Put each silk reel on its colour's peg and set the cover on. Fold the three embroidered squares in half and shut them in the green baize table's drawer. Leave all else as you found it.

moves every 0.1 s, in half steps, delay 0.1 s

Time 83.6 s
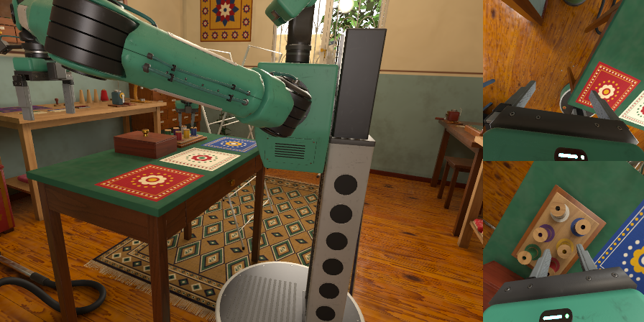C517 R428573626491597523593500536053e524517639 L384532423500600499520501598110e448491360

R492468485496492498500
R483458471495490497500
R477456462495488497500
R470464456496480496500
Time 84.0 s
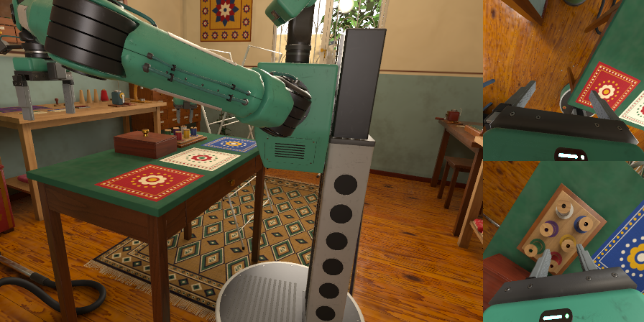C517 R425565621491598519591500542053e519515637 L384532423500600499520501598110e448491360

R469480454494474495500
R465492445492472494500e437480473
R459500438494470495503e425486467
R454500430495468493500e418492462
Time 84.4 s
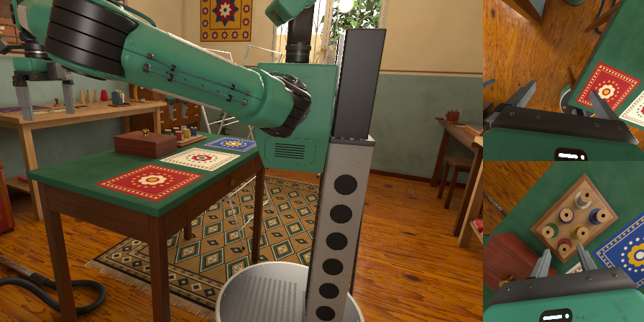C517 R417561609492599513581498559055e509512633 L384532423500600499520501598110e448491360

R453502428495468493500e417492457
R453504428494470495500e418494453
R455504429494468495500e420496449
R454502430494468495500e422494446
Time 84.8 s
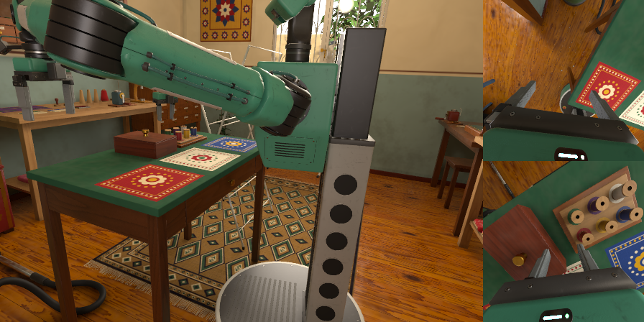C517 R406561593495600507564498577056e494512625 L384532423500600499520501598110e448491360

R454500430494468495500e423492440
R461502438494470495500
R468504446494470495500
R474506458496478496500
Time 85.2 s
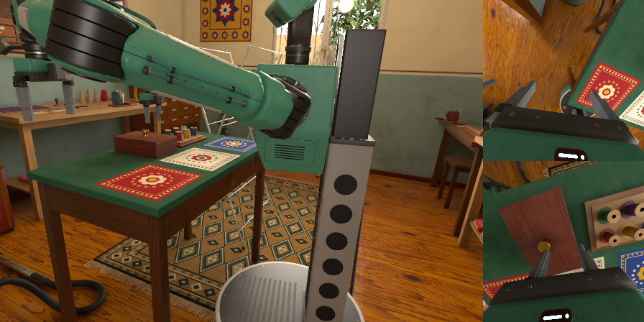C517 R396561578499600502544499590056e482512615 L384532423500600499520501598110e448492360

R480516468496488498500
R486522478498494499500
R494524490
R499516497
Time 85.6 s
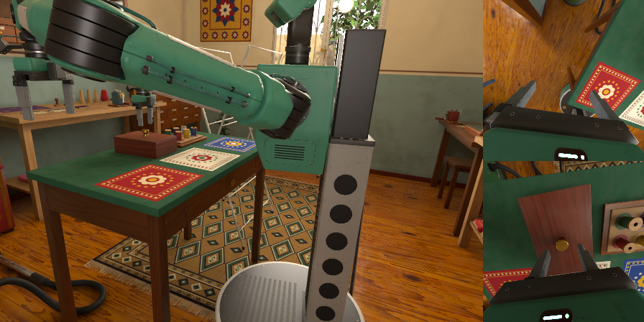C517 R392565571501600500535500594056e477514611 L384532423500600499520501598110e448492360

R500508500 L504500502
hold
hold
hold
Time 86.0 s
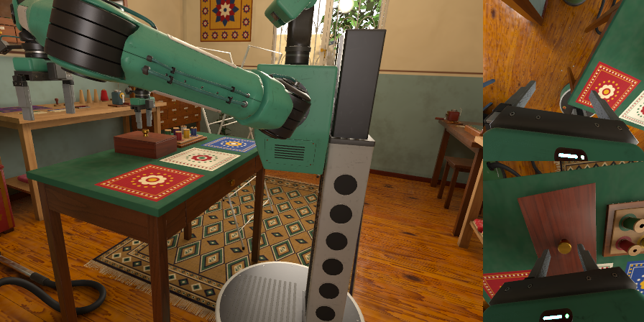C517 R391566571501600500535500594056e477514611 L384532423500600499520501598110e448492360

hold
hold
R505500503
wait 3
R502506501499500502500
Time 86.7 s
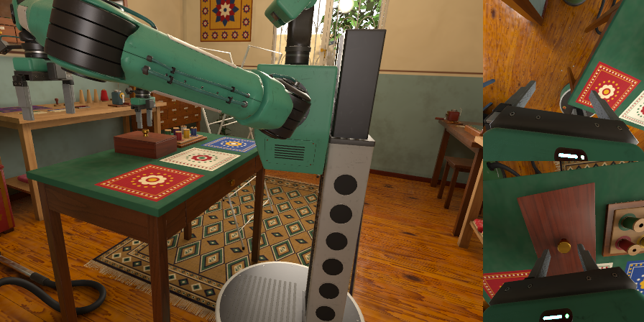C517 R392566571501600500535500594056e477514611 L384532423500600499520501598110e448492360

R503514504
R504522506
R502528505
R503532504
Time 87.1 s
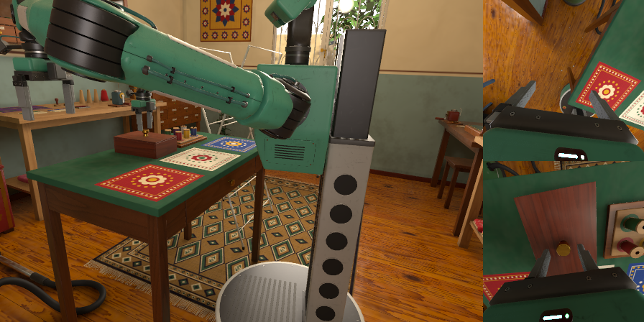C517 R392570571500600500535500594056e478516612 L384532423500600499520501598110e448492360

R504530502
R502522501e484498483
R502514501
hold
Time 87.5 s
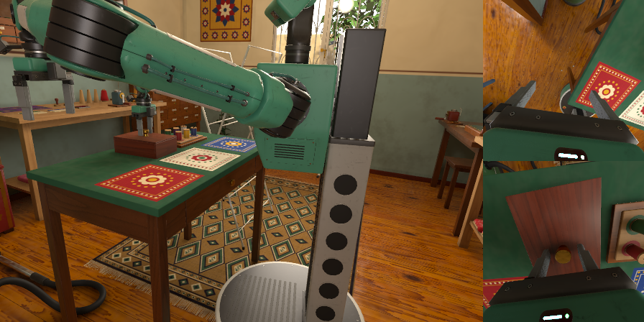C517 R392575571500600500535500594056e478517612 L384532423500600499520501598110e448491360

hold
R501502503499500502460
R503502504499500502460
R504502502500500500460
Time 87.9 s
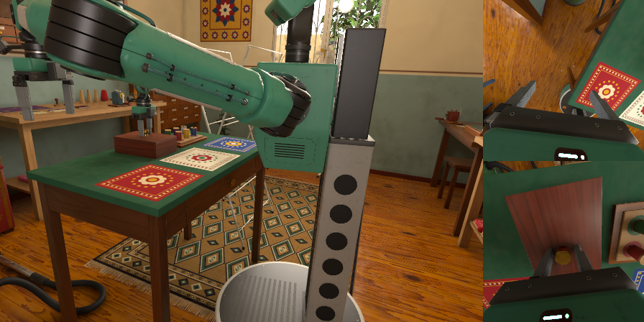C517 R392575571499600499535501594029e478518612 L384532423500600499520501598110e448491360

R502500501500500500490
R502500501500500500490
R502500501500500500490
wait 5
R502488501
R504474502
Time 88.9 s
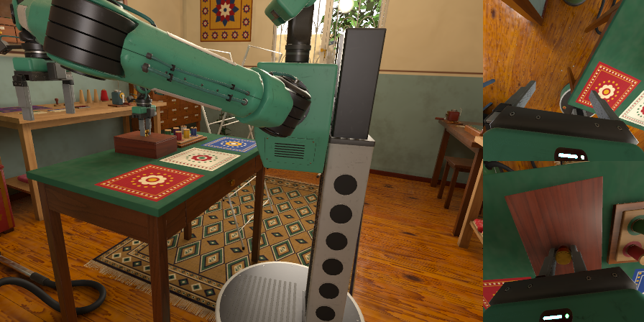C517 R392575571500600500535500594029e478517612 L384532423500600499520501598110e448491360

R504458502
R504446502
R502438501
R503438504
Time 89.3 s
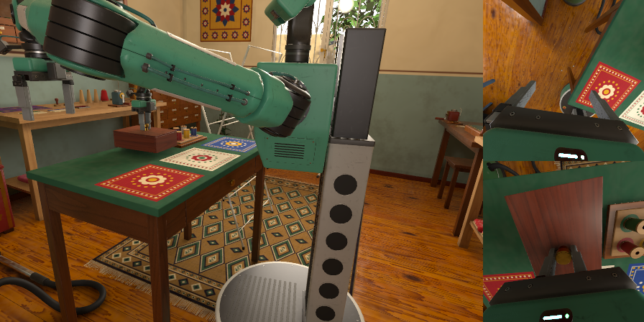C517 R392565571500600500535500594029e478512612 L384532423500600499520501598110e448491360

R505438509
R509442513
R512460517500510500500
R512480521500522500500
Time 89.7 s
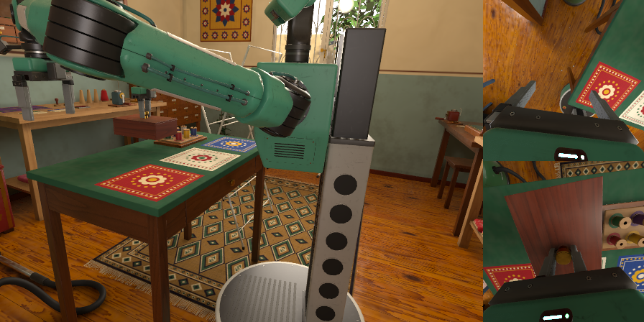C517 R393552573500600500536500593029e480508613 L384532423500600499520501598110e448491360

R514494525500526500500
R517498529500526500500
R518498531500526500500
R519498534500526500500
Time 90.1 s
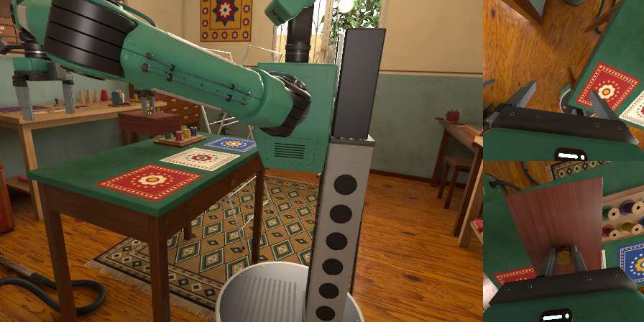C517 R396551579500600500554500584029e483507616 L384532423500600499520501598110e448491360

R519500534500526500500
R519500534500526500500
R519500534500526500500
R519500534499528502500
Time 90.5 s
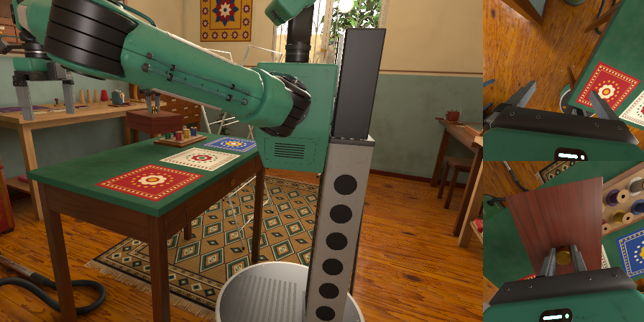C517 R399551586500600500570500571029e488508620 L384532423500600499520501598110e448491360

R519500534499528502500
R519500534500526500500
R521500535500526500500
R520498532500526500500e504490502
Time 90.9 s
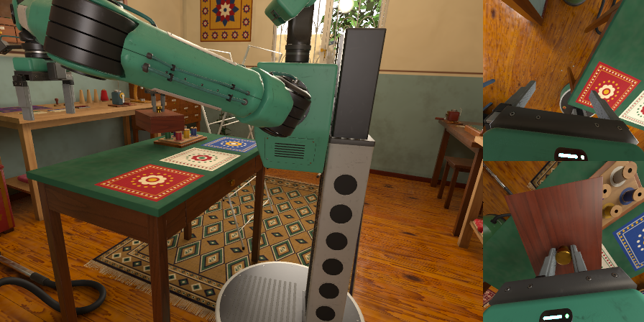C517 R403551593500600500584500555029e493508624 L384532423500600499520501598110e448491360

R519498534500526500500e502490501
R519500534500526500500e502494501
R521502535500528500500e504496502
R519500534500528500500e508492502
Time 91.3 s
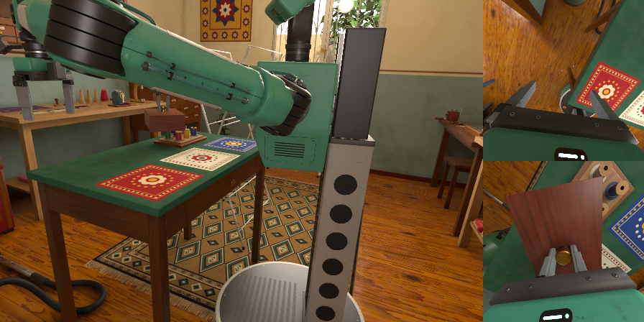C517 R407551601500600500593500536029e498508627 L384532423500600499520501598110e448491360

R519498534500526500500
R519498534500526500500
R519500534500526500500
R519500534500526500500
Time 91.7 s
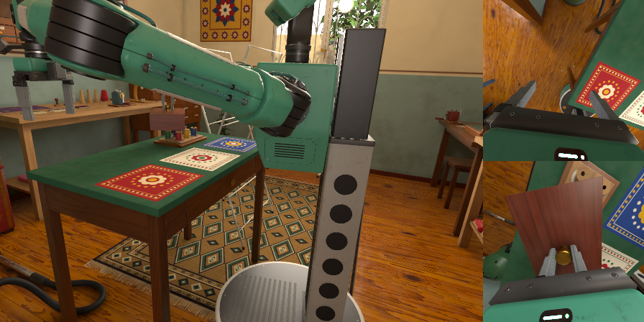C517 R411551608500600500599500515029e503508630 L384532423500600499520501598110e448491360

R519500534500526500500
R519500534500526500500
R519500534499526502500
R519500534499526502500
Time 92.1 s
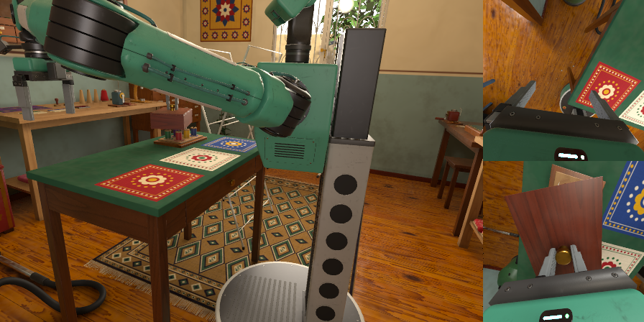C517 R414551615500600500600500495029e507509632 L384532423500600499520501598110e448491360

R521500535500528500500
R518500531500528500500
R515500528500526500500
R513502524500526500500
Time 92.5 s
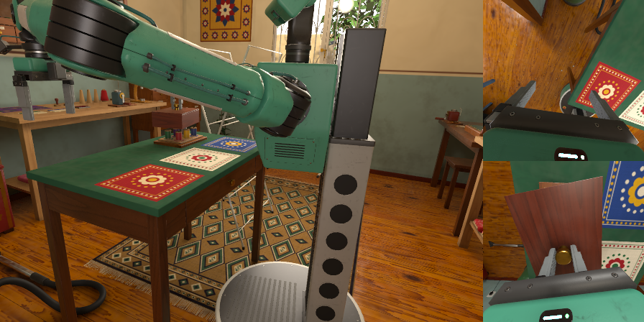C517 R418551622500600500596500473029e511509634 L384532423500600499520501598110e448491360

R513510524500522500500
R514520525500514500500
R511532519500508500500
R506538510
